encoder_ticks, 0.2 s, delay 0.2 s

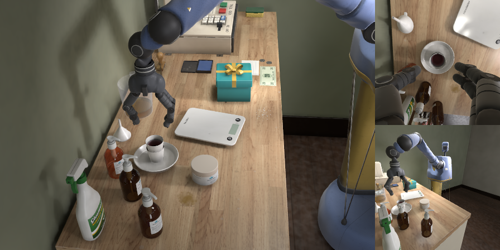R joints -16 127 -29 65 -59 51 -14, 481 -1052 174, -1 0 -100, 0 100 0, 77, tips 0 -51 176, 15 49 178, -15 49 178. Torso joints 664. Camera 1553 -844 973, -79 -7 -61, -5 100 -5
1862,3495,1715,2788,1376,2634,1885,77,0,-51,176,15,49,178,-15,49,178,664

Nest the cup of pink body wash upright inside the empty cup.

done
